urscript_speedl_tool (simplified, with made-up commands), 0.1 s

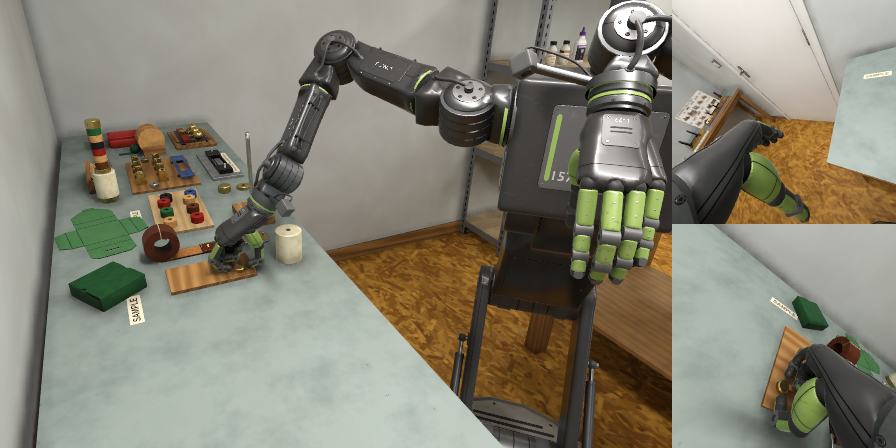R -194 533 835, 1 100 0, -95 1 -31, 15, tips 17 26 106, 18 68 107, 6 44 74, -10 40 66, -21 39 60. L 268 251 458, 0 100 0, 32 0 95, 96, tips 15 12 123, 21 -106 124, 4 -106 125, -13 -107 122, -28 -104 102. Base. Camera 1400, 0 45 89, 100 -1 0

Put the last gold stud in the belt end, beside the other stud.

right: speedl(in_tool([0.000, 0.000, 0.000, 0.00, 0.00, 0.00]), a=5)
right: rq_move(214)
right: set_thumb([0.000, 0.000, 0.000])
right: set_index([0.000, 0.000, 0.000])
right: set_middle([0.000, 0.000, 0.000])
right: set_ring([0.000, 0.000, 0.000])
right: set_little([0.000, 0.000, 0.000])
left: speedl(in_tool([-0.004, 0.000, 0.000, 0.00, 0.00, 0.00]), a=5)
left: rq_move(0)
left: set_thumb([0.000, 0.000, 0.000])
left: set_index([0.000, 0.000, 0.000])
left: set_middle([0.000, 0.000, 0.000])
left: set_ring([0.000, 0.000, 0.000])
left: set_little([0.000, 0.000, 0.000])
set_base([0.001, -0.002, 0.01])
